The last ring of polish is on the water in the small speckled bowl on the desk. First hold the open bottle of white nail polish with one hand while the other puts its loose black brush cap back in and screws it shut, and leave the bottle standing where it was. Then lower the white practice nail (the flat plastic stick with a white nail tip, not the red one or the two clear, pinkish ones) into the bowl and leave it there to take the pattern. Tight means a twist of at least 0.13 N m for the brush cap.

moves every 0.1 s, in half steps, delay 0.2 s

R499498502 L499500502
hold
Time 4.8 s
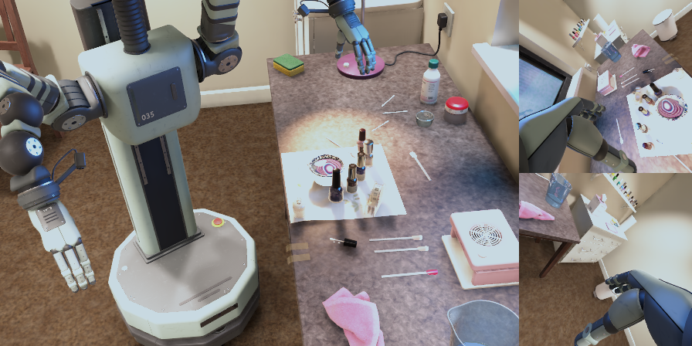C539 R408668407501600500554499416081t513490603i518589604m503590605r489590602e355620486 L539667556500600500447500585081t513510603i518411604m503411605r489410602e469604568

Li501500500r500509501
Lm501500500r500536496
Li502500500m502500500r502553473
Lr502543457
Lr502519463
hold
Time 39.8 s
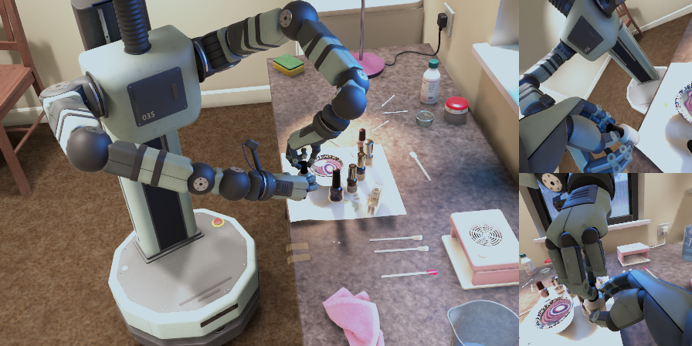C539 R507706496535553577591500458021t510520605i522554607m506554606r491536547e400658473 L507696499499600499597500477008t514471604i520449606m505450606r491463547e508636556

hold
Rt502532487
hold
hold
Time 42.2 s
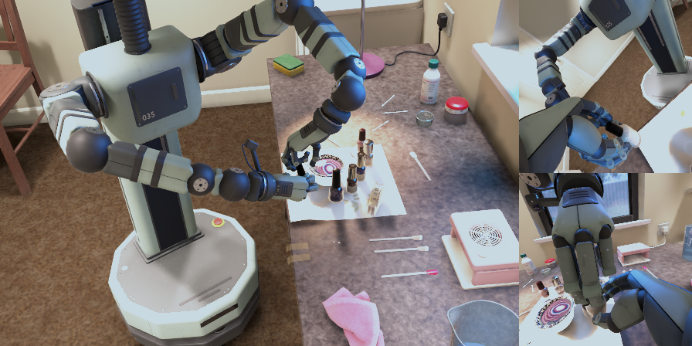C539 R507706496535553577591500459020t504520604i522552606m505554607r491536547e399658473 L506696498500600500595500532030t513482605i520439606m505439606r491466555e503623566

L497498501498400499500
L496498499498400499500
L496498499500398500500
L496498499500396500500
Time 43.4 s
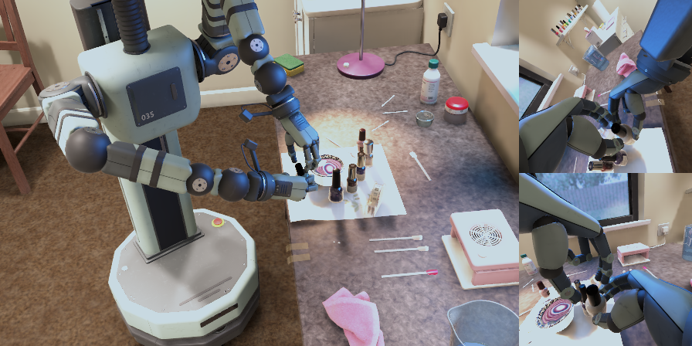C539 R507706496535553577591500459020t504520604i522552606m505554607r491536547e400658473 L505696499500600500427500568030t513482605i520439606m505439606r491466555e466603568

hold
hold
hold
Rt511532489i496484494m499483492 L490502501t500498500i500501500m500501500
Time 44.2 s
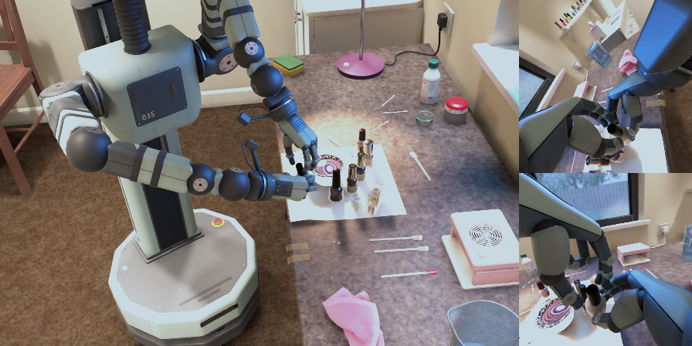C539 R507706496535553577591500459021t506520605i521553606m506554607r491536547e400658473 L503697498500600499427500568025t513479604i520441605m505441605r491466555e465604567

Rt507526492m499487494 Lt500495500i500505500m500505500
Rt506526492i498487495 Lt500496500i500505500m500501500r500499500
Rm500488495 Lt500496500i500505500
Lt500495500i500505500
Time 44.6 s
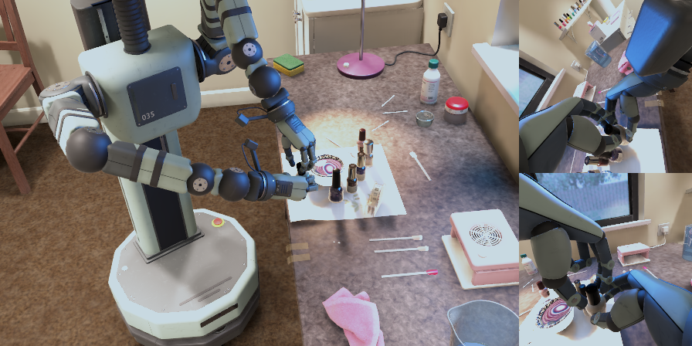C539 R507706496535553577591500459021t506519605i521553606m505554606r491536547e400658473 L503697498500600499427500568016t513474605i520447605m505444606r491467555e465604567

Rt506525493i497488496 Lt500495500i500505500
Lt500499499i499501499m500502499
Lt500493497i499504498m500505498r500500499
Lt501487495i498506497m500507497r500500497
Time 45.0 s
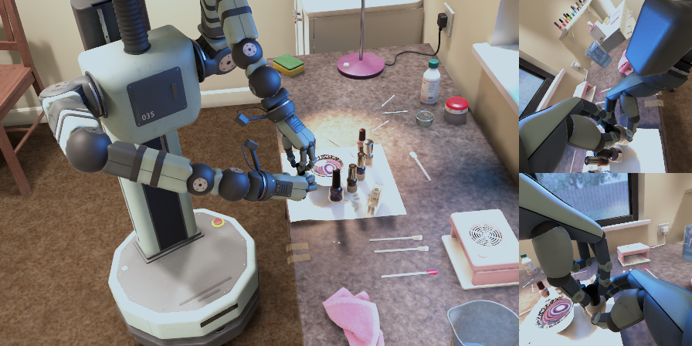C539 R507706496535553577591500459021t506519605i521553606m506554607r491536547e400658473 L503697498500600499427500568011t513471605i520450606m505444605r491466555e465604567

Lt501484494i499508497m500508497
Lt501489496i499506498m500506498r500500498
Lr500500498
Lm499506498r500500498
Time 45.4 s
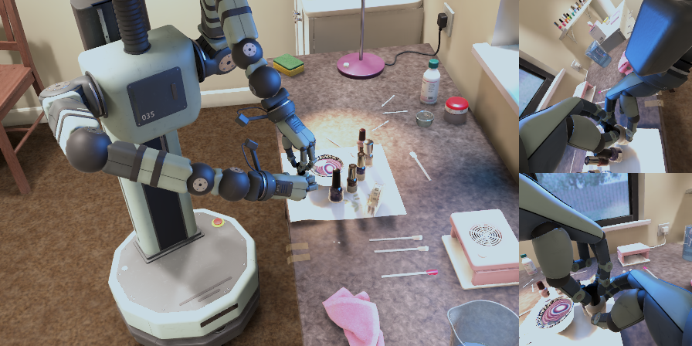C539 R507706496535553577591500459021t506519605i521553606m506554607r491536547e400658473 L503697498500600499427500568009t513470604i520451605m506446605r491466553e465604567

Lr500500498
hold
Rt505525493i498488496 Lr500499498
hold
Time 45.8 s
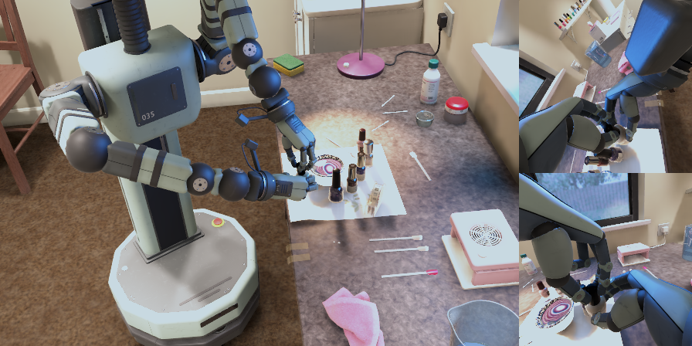C539 R507706496535553577591500459021t506519605i521553606m506554607r491536547e400658473 L503697498500600499427500568009t513470604i520451605m505446605r491466551e465604567

R501498503
Lr500499498
hold
hold
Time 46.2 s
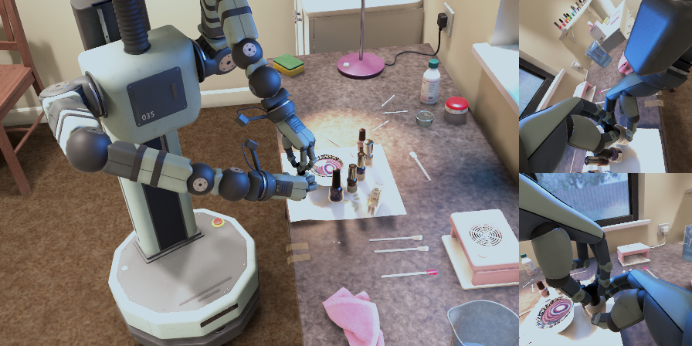C539 R507706496535553577591500459021t505520605i521553606m507554607r491536547e400658473 L503697498500600499427500568009t513470604i520451605m505446605r491465549e465604567

L501498503500514500500
L505496503500530500500
L509496504500536500500
L511498505500538500500
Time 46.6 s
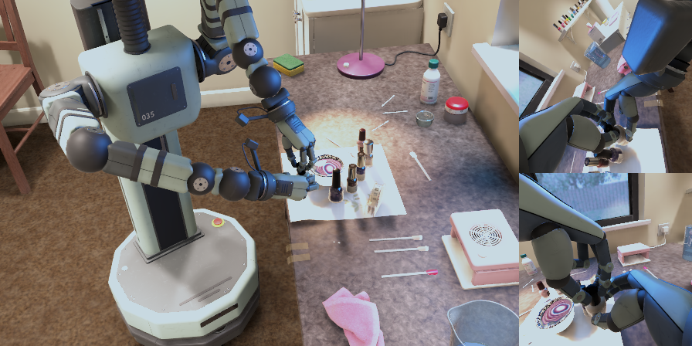C539 R507706496535553577591500459021t506520605i521553606m506554607r491536547e400658473 L503697498500600500432500573009t513470604i520451605m505446605r491464547e468603569

Rt503525493 L509498504500536500500t499487496i498507498
L509498504500542500500t499485494i498508497m500505498
L505498503500566500500t499484494i498509497m500506498
Rt501523493 L503498502500590500500t498484494
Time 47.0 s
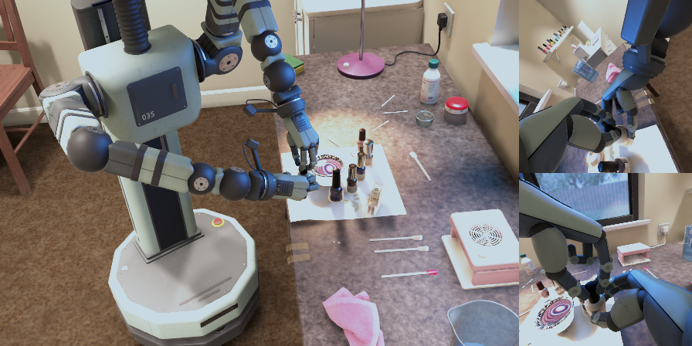C539 R507706496535553577591500458021t507520605i521554606m506554607r491536547e400658473 L505697499499600500455500589008t515470604i520450605m505447605r491464547e477604575

L505500503498602499500
L504500501498606499500i499508497
R494498501t500523493 L503498499500606500500
L503498499500606500500t496487494m500509496
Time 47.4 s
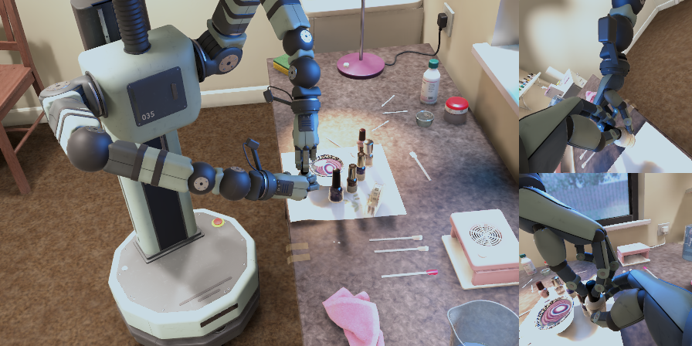C539 R508706496535553577591501458021t508521605i521555607m506555607r491536547e400658473 L506697499499600500522500598005t515468603i519452605m505446605r491464547e494611578

L502498501498606499500
Rt499522493 L502500501498606499500t496489495m500512495
L500498500500606500500
L500498500501604498500
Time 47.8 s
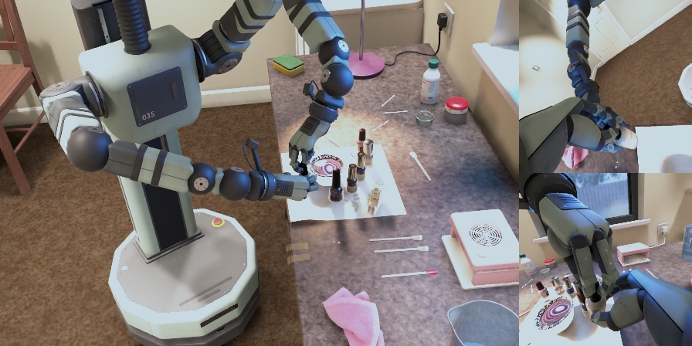C539 R507706496535553577591501458021t507521605i521555607m506555607r491536547e400658473 L506697499500600499585500553003t515465603i520454604m505445606r491464547e504622568

L500498500501584498500t496490496i499504499
L500498500500558500500
L499498502500532500500
hold
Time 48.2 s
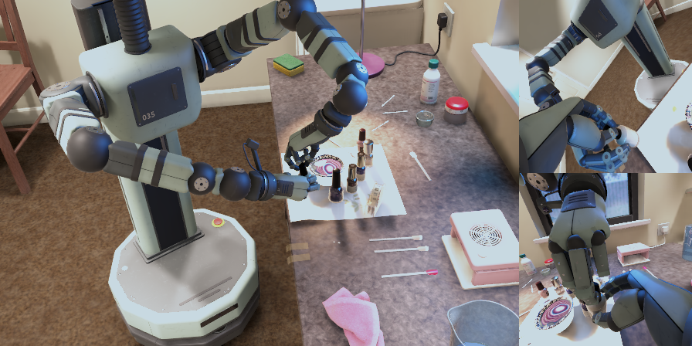C539 R507706496535553577591501458021t505522604i522555607m506555607r491536547e400658473 L507697499500600500599500487003t514465603i519455604m505445606r491464547e508635557

hold
Lt497490496i500502499m500514494
R496500502
R494508501 L496506502500500500500
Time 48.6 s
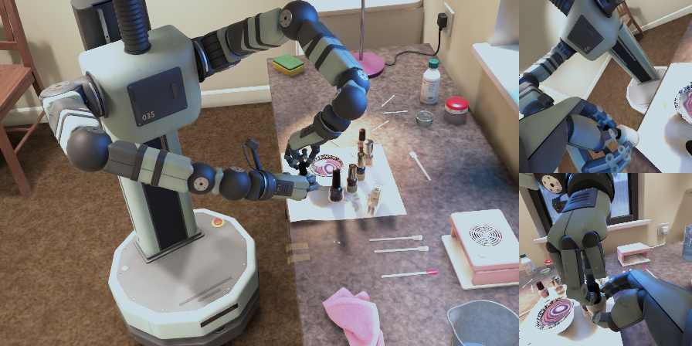C539 R507706496535553577591500458021t505522604i522555607m506555607r491536547e400658473 L507697499500600499598500478003t513466603i519456604m505444606r491464547e508636556

R492516502497500501500 L494516501498500503500
R489530502495500504500 L493528500497500505500
R487540501494498508500 L492540502496500507500
R487546501493498510500 L492546502494498508500
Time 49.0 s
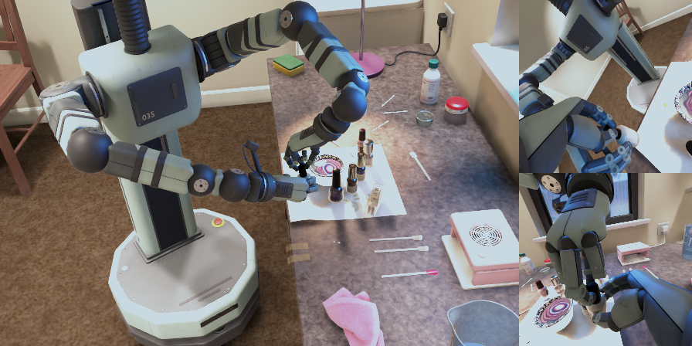C539 R506709496534555576591501458021t505522604i522555607m506555607r491536547e400659473 L506700499497600498597502478003t513466603i520456604m505444606r491464547e508638556

R487546501494500508500 L492546502494498508500
R487542501496500507500 L492544502494500508500
R487540501494500506500 L492540502496500507500
R490532501495500504500 L494532501495500504500
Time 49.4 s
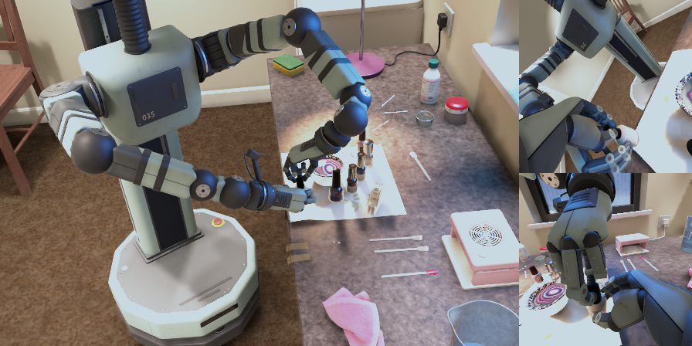C539 R505718496531560574591505458021t505522604i522555606m506555607r491536547e402661474 L505709499492599494597507478003t513466603i520456604m505444606r491464547e510642554

R492524502498500503500 L494524501t497490496i499500500m499515493
R493518503t509523494i497485496m498486494 L496518502499498502500
R493514503 L497514501
R496510502 L497510501
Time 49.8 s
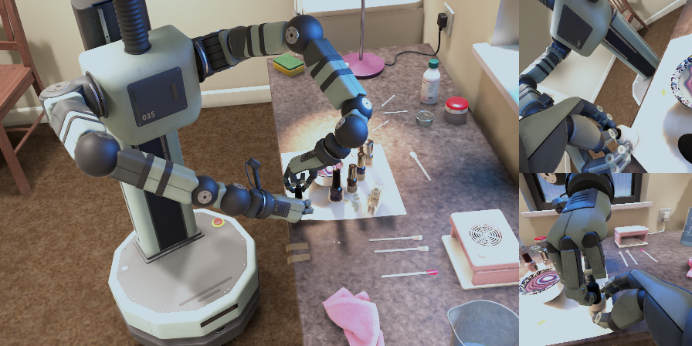C539 R504725496529563572590507458021t505522604i522555606m506555607r491536547e403662474 L504716499488599491597509477003t513466603i519456604m505444606r491464547e510644553

R499506502 L496506499
Lt498492497i501500500m500513493
L497500501t498495498i501498501m500512494
hold
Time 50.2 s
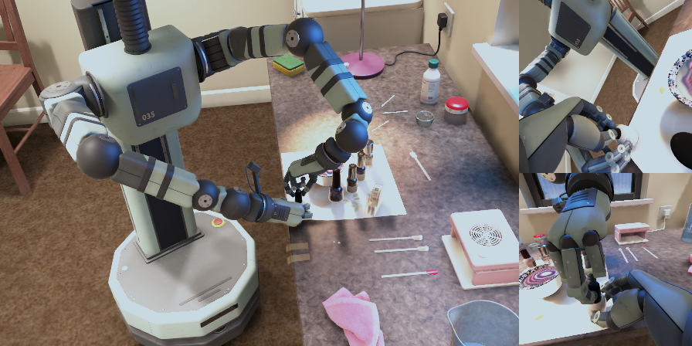C539 R503727496529563572590508458021t508521605i522554607m505554607r491536547e403664474 L504718499488599491597510478003t512466603i519456604m504445606r491464547e510645553

Lt498493498
Lt498491497i499504498
Lt499489496i499505498m500513494
Lt499488496i499505498
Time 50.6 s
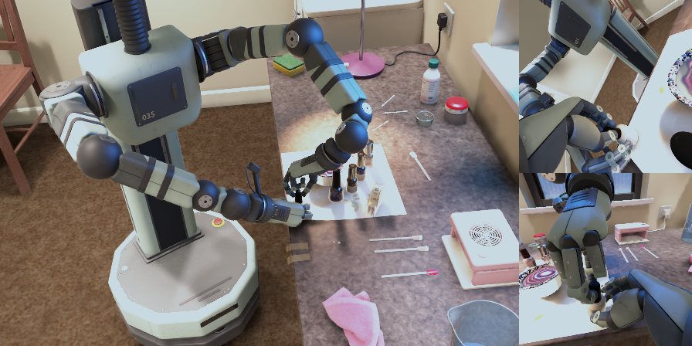C539 R503727496529563572590507458021t508520605i522555607m505554607r491536547e403664474 L504718499488599491597510478005t512467603i520454605m505445605r491464547e510645553

Rt505520495i497488496m500489496
Rt502508499i499495499m500496499 Lt499488495i500502499m500514493
R497498501t500499500i500501500m500501500
hold
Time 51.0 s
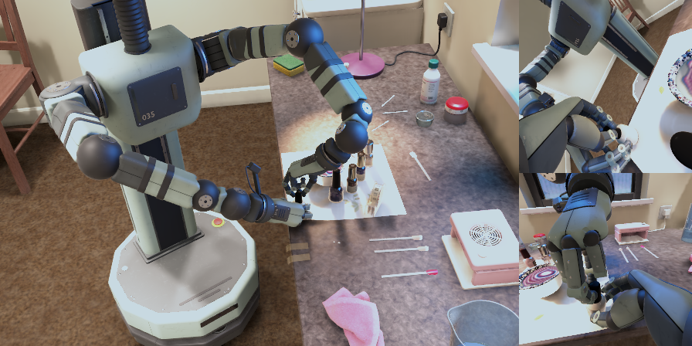C539 R503727496529563573590507458022t508520605i521555607m505554607r491536547e403664474 L504718499488599491597510478003t512467604i519458603m505445605r491464547e510645553

Ri500501500m500501500 Lt498494498i500499500m499511495
Rt500500499m500501500
Rt500498500i500502500m500503500 Lt499493498
Rt501495500i499506499m500506499r500499502 Lt499495498i500498501m500508496
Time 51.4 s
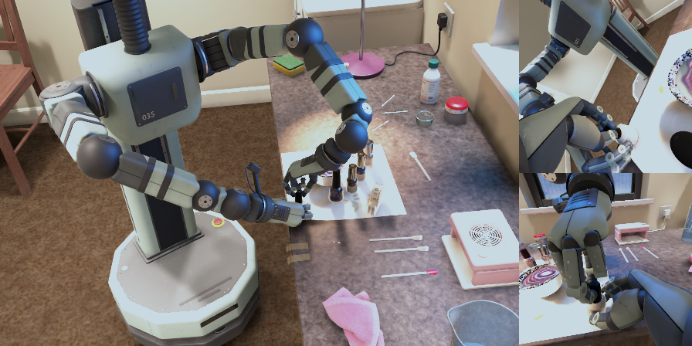C539 R503727496529563573590507458026t508518605i522557607m505556607r491536547e403664474 L504718499488599491597510478003t512468604i519458603m505445605r491464547e510645553

Rt504493499i499508498m500507498r500499504 Lt500496499m500507498
Rt505492499i499509498m500508498r500498505 Li500498501m500506498
Rt503496499i499506499m500506499r500499505 Lt500494498
Rt501500500i499503500r500499504 Lt500493498
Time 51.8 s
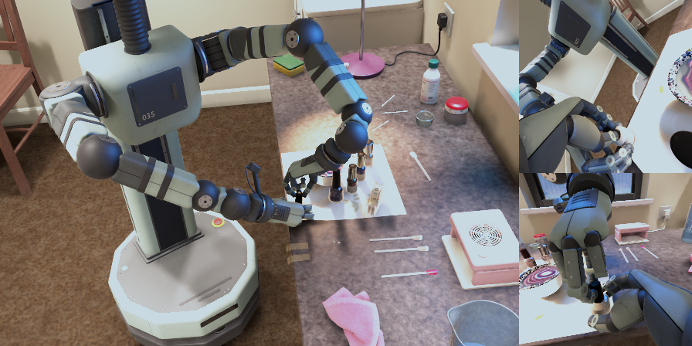C539 R503727496529563573590507458037t510513604i521563606m505562606r491535550e403664474 L504718499488599491597510478006t512470604i519456603m505446605r491464547e510646553

Rr500500503 Lt500494498m500505498
Ri500499500 Lt500498499m500502499
Rt500501500i500499500 Lt500501500m500499500
Li500499500
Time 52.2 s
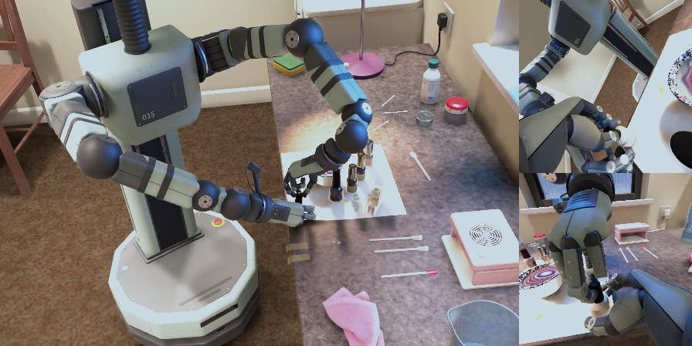C539 R503727496529563572590507458044t512511604i520567605m505567605r492534555e403664474 L504718499488599491597510478006t512470604i519455604m506446605r491464547e510646553

Lt500501500
Lt500501500i500498500m500499500
Lt500503500i500497500m500497500
Lt500508500i500491501m500494500r500501502
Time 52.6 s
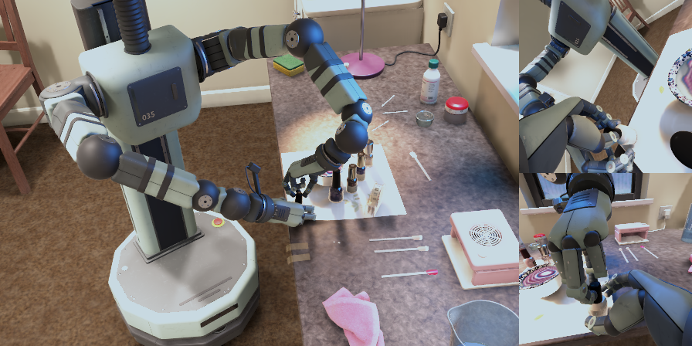C539 R503727496529563572590507458043t512511604i520567605m505567605r491534555e403664474 L504718499488599491597510478009t512471604i519455604m506445605r491464547e510646553

Lt500511500i501487501m500491500r500501504
Li501488501r500502505
Lm500497500r500501505
Lt501502500r500501504
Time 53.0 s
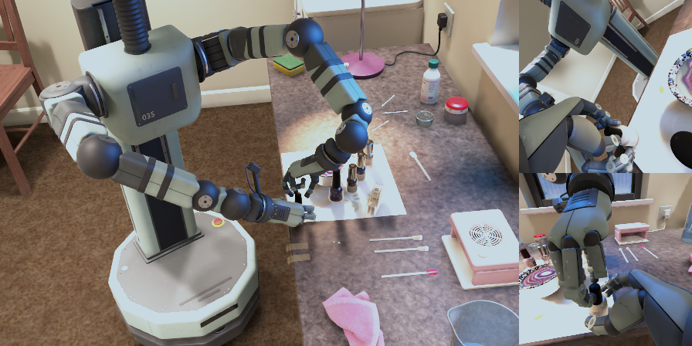C539 R503727496529563572590507458043t512511604i520567605m505567605r491534555e403664474 L504718499488599491597510478027t512480604i520444605m506437605r491465550e511646553

Lm500502500
L493496500502488501500i500499500m500503500
R496500502502500497500 L489492498503468502500r500500501
R496502502506500492500 L491492499507438504500
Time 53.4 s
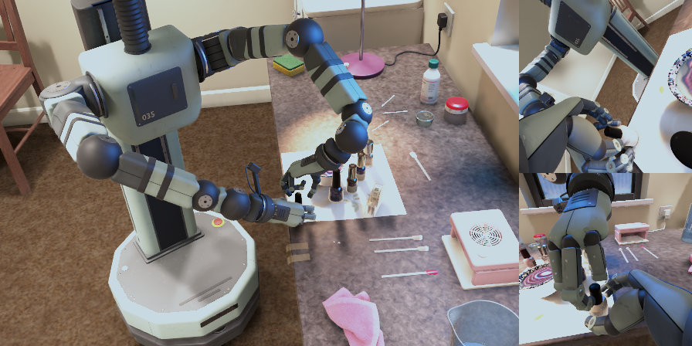C539 R503727496529563572590507458043t512511604i520567605m505567605r491534555e403664474 L504718499488599492598510482032t513483604i520439605m506437605r491467555e511645553

R494504501507500490500 L494496501512410508500
R493504503508500488500 L497498501513398509500e501446556
R495504504508500488500 L497498501512396508500
R496502502506500492500 L499498502512394508500
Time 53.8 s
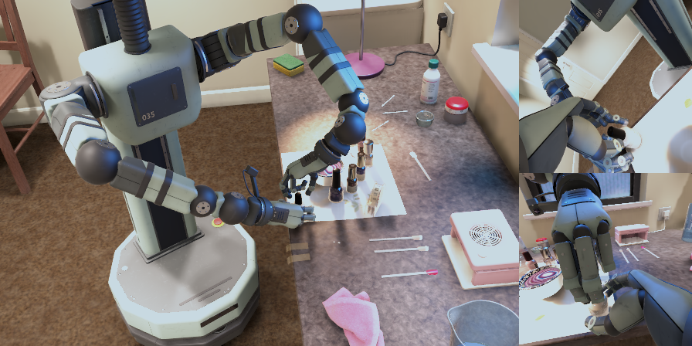C539 R503728496532558575591504458043t512511604i520567605m505567605r491534555e401668473 L503717498488599492593514533032t513483604i520439605m506438605r491466555e510634562

R496500499503500495500 L497498501512394508500
R496500499502500497500 L498498499512394508500
L498498499512396508500
L497498498512398508500
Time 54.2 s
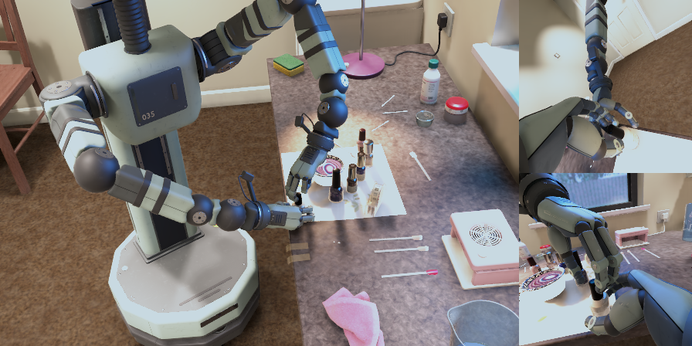C539 R503728496535553577591500458043t512511604i520567605m505567605r491534555e400671472 L503717498488599492539512591032t513483604i520439605m506438605r491466555e506623572

L497498498512398508500
L498498499512398508500e440474464
L498496499512398508500e455490463
R499498502 L500496500512398508500e444496443
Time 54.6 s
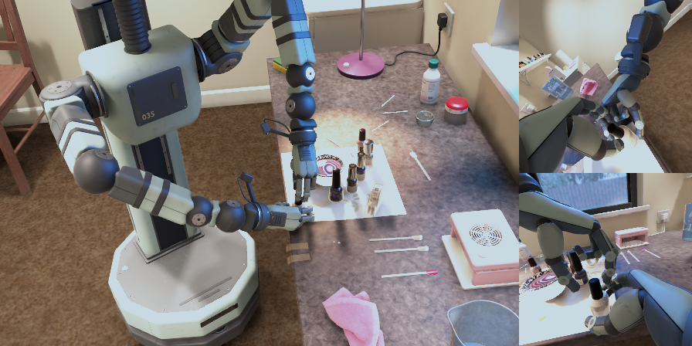C539 R503729496535553577591500458043t512511604i520567605m505567605r491534555e400671472 L503718498488599492463503593032t513483604i520439605m506438605r491466555e493614567

L500498500512394508500
L498498499513392509500
L498498499513392509500
L499498502508424506500
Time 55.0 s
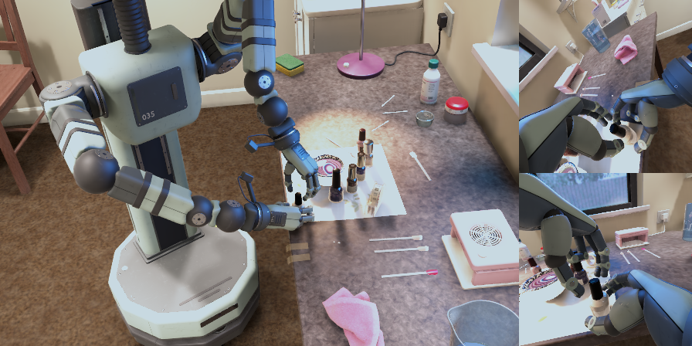C539 R503729496535553577591500458043t512511604i520567605m505567605r491534555e400671472 L503717498488599492409492540032t513483604i520439605m506438605r491466555e479614554

L499498502503468502500
hold
hold
L498500503497498498500m500501500
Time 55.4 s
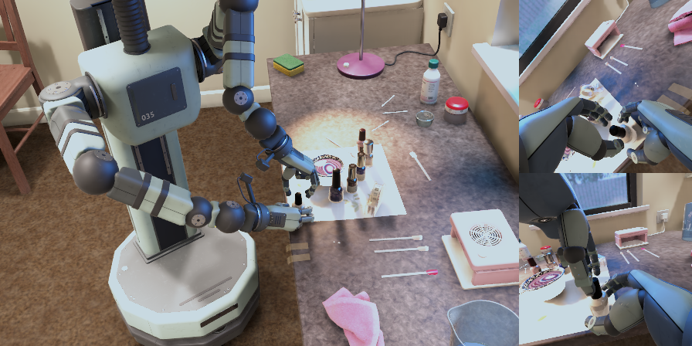C539 R502729496535553577591500458043t512511604i520567605m505567605r491534555e400671472 L503717498488599491401488496032t513483604i520439605m506438605r491466555e475617549

R498500499t500502500i500498500m500499500 L498502503492494494500t500499500
Rt500505500i500495500m500495500 L498502503486488493500t500492499i499503500m500504499r500500499
Ri500495500 L498500503481482489500t500499500i500501500m500501500r500499500
Rt500505500i500495500m500495500 L495500504477480487500t500497500i500501500m500502500
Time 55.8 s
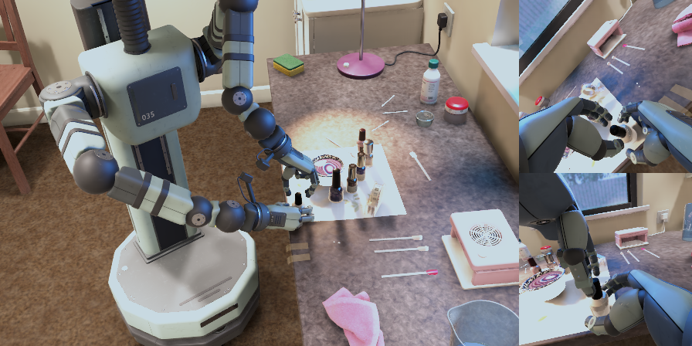C539 R502729496535553577591500458041t512512604i520565605m505566605r491534555e400671472 L503718498491599487401490493031t513482604i520439605m506439605r491466555e475617549

Rt500504500i500495500m500495500 L494502506476480486500t500502500m500499500r500500501
Rt500504500i500495500m500495500 L494504506477478487500t500501500
Rt500503500i500495500m500495500 L497504505477478487500m500499500
R499500502t500499500i500499500m500495500 L495504504476478486500
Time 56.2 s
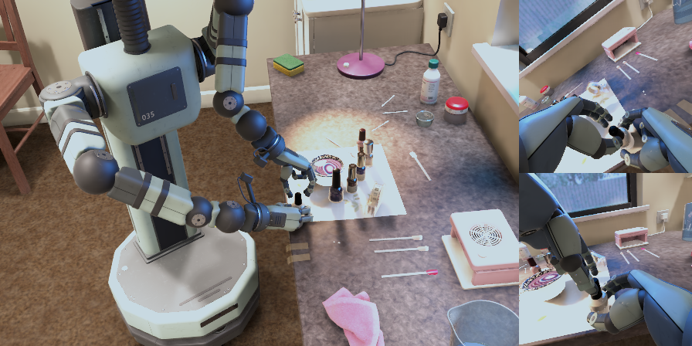C539 R502729496535553577591500458029t512518604i520559605m505560605r491534555e400671472 L502718498503595470402497479027t513480604i520440605m506441605r491466556e471618546

Rt500504499i500497499m500498499 L495504504476478486500
Rt501515497i499493498m500495498r500500498 L495504504476478486500e491526474
Rt502525493i499489497m500492496 L495504504476478486500e502532472
Rt502526492i498488496m500490496r500500497 L495504504476478486500
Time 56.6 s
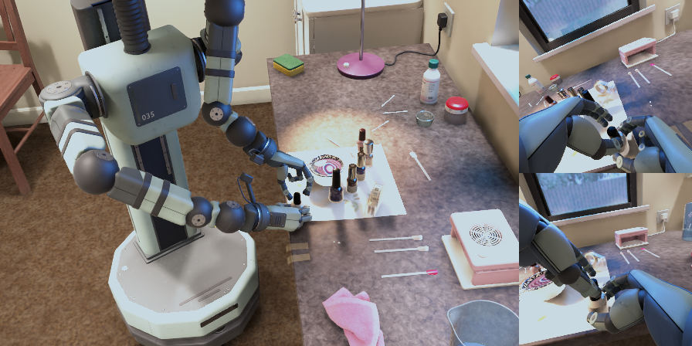C539 R502729496535553577591500458026t513518604i520557605m505557605r491534555e400672472 L502719498519587455407501463028t513480604i520440605m506440605r491466556e467622541

Ri498486496m500489496 L495504504476478489500
Rr500500498 L493504503476478489500e487534472
Rr500500498 L495504504479480488500e497538472
Rm499489496r500500498 L496502502485486490500
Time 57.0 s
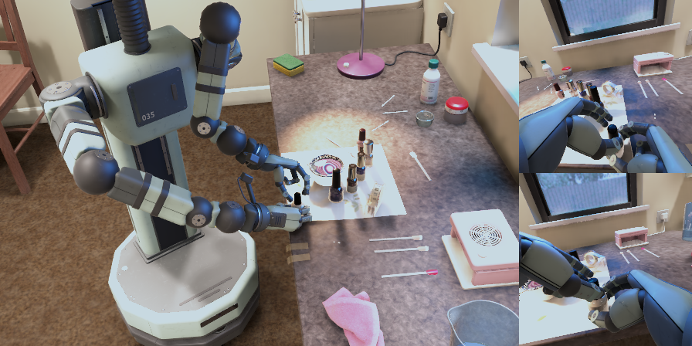C539 R502729496535553577591500458023t512520604i520556605m506556605r492534552e400672472 L501720498537574443416501446028t513480604i520440605m506440605r491466556e464629535

L499502502490490493500
Rr500501498
hold
hold
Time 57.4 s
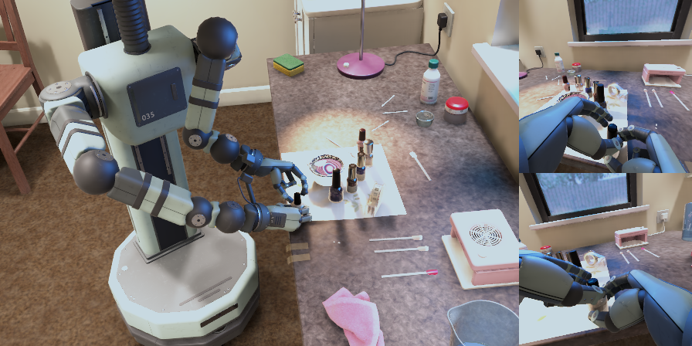C539 R502729496535553577591500458023t512520604i520556605m505556605r492534550e400672472 L501720498545567441421500439028t513480604i520440605m506440605r491466556e462633532

Rt503525491r500501498
L498498503t500499500m500501500
L493500503t500498500e509506497
L492500502t501487497i499506499m499506498r500500498e513510495
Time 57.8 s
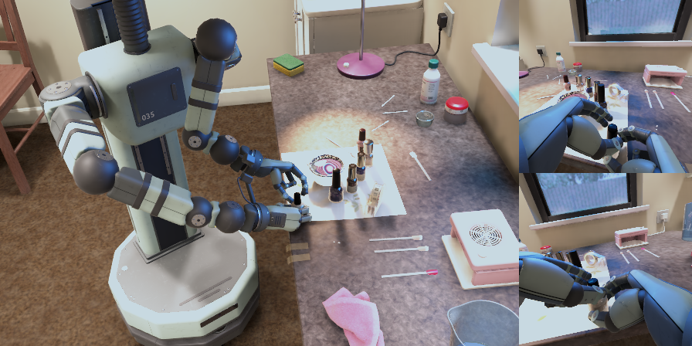C539 R502729496535553577591500458023t513520604i520556605m505556605r491535547e400672472 L501720498545567441420500439028t513480604i520440605m506440605r491466556e462633532

L494500501t500499500i500502500m500502500r500500499
Lt500494499i500503500m500503500
Lt499506502i501499501m500498502r500500501
Lt500503501m500500501
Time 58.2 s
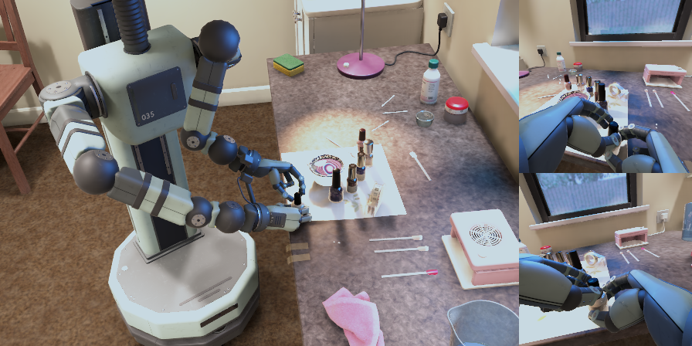C539 R502729496535553577591500458023t513520604i520557605m505556605r491536547e400672472 L500720498545567441420500439018t513474603i519443605m505444604r491466555e464634532

Lt500500501i500503500m500503500
Lt500496500i500505500m500506500
Lt500495500i500505500
Lt500495500i500501500m500505500
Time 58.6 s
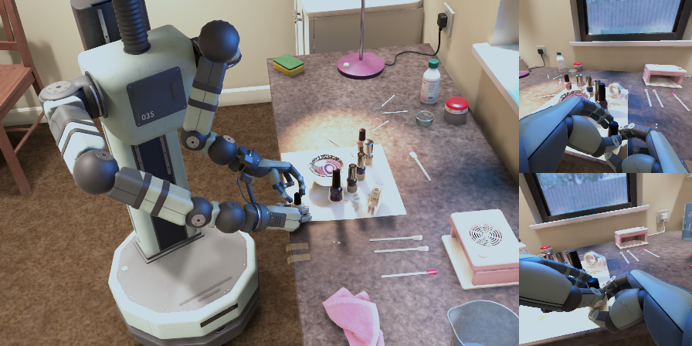C539 R502729496535553577591500458023t513520604i520557605m505556605r491536547e400672472 L500720498545567441420500439018t513476604i520444605m505445605r491466556e464634532

Lt500496500i500499500m500506500
Lt500494498i499505499m500504498
Lt502480491i498512496m499510494r500500498
Lt504468483i497518493m499516490
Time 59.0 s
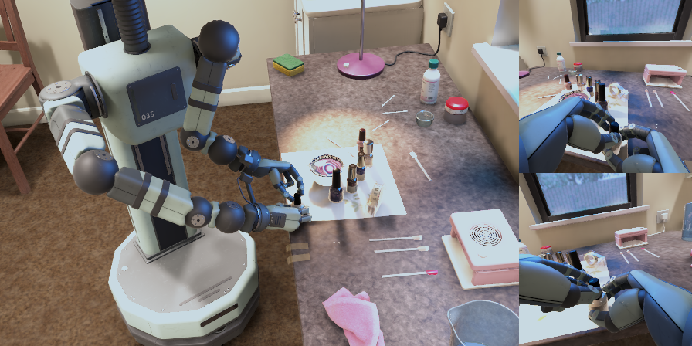C539 R502729496535553577591500458023t513521604i520557605m505556605r491536547e400672472 L500720499545567441420500439012t513472605i520446606m505449607r491466556e464634532

Lm499517491r500500497
Lt505470484i497518493m498518490
Lr500500498
Lt506470483i498518492m497519489r500500498
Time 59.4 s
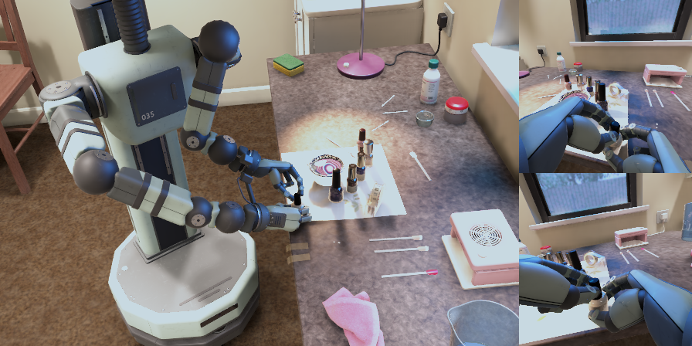C539 R502729496535553577591500458023t513521604i520557605m505556605r491536547e400672472 L500720499545567441421500439008t512469603i520448605m507449605r491466553e464634532

Lt507469482i498519492r500500498
Lm497520489r500500498
Rt501524492r500501500 Lt507468481i497519491m497520488r500500498
L499500502497504501500i500520491r500499498
